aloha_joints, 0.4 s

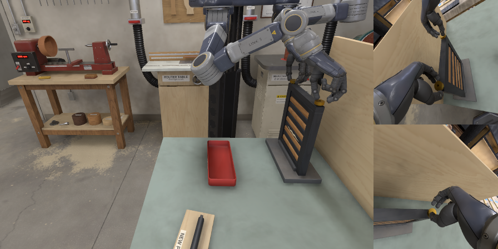R joints 40 66 -57 87 59 -81 2, 581 -171 323, 1 0 -100, 87 50 1, 18, tips 15 32 123, 24 65 125, 6 66 125, -10 40 66, -21 39 60. L joints 4 96 -93 110 58 -93 101, 393 -54 312, 0 0 -100, -100 7 0, 28, tips 15 -24 124, 24 -66 126, 6 -67 125, -10 -40 67, -21 -39 59. Torso joints 692. Base. Camera 944 -838 578, -78 42 -47, 48 87 -3
[0.071, 1.678, -1.621, 1.912, 1.021, -1.620, 1.770, 0.29, 0.015, -0.024, 0.124, 0.024, -0.066, 0.126, 0.006, -0.067, 0.125, -0.010, -0.040, 0.067, -0.021, -0.039, 0.059, 0.692, 1.145, -0.993, 1.515, 1.024, -1.411, 0.034, 0.19, 0.015, 0.032, 0.123, 0.024, 0.065, 0.125, 0.006, 0.066, 0.125, -0.010, 0.040, 0.066, -0.021, 0.039, 0.060, 0.692, 0.000, 0.000, 0.000]

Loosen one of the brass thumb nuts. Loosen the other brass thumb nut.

[0.076, 1.682, -1.626, 1.900, 1.025, -1.606, 1.758, 0.23, 0.015, -0.022, 0.124, 0.024, -0.064, 0.125, 0.006, -0.059, 0.125, -0.010, -0.040, 0.067, -0.021, -0.039, 0.059, 0.707, 1.129, -1.026, 1.500, 1.028, -1.373, 0.010, 0.08, 0.015, 0.036, 0.124, 0.024, 0.057, 0.126, 0.006, 0.058, 0.125, -0.010, 0.040, 0.066, -0.021, 0.039, 0.060, 0.692, 0.000, 0.000, 0.000]
